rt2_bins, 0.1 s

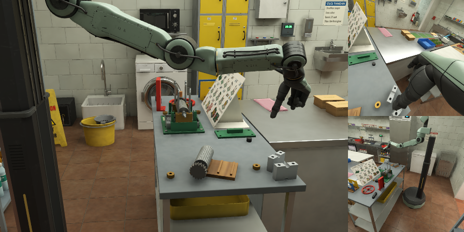R 820 -87 1097, -14 20 -97, 82 57 0, 81, tips 19 -12 148, 19 124 149, 8 52 90, -13 48 80. Base. Camera 298 -1122 1460, 10 94 -33, 99 -11 0

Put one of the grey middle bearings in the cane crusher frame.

0 128 128 119 128 128 128 77 128 128 128 128 128 128 128 128 128 128 128 128 128 128 128
